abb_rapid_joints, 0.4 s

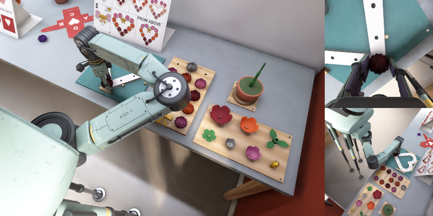R joints 48 107 -79 131 -71 87 -51, 553 125 866, 0 0 -100, -71 -71 0, 50. Torso joints 590. Base. Camera 193 -352 1590, 43 23 -87, 46 -89 -1
MoveAbsJ [47.5,106.6,-79.3,130.7,-70.8,87.1,-50.7], vmax, fine, tool0;
g_MoveTo 50.5;
Set_torso [590.1];
Set_base [0.0,0.0,0.0];

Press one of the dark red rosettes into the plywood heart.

MoveAbsJ [47.5,106.1,-80.4,131.2,-71.7,86.4,-50.5], vmax, fine, tool0;
g_MoveTo 40.6;
Set_torso [589.0];
Set_base [-0.1,-0.1,0.0];
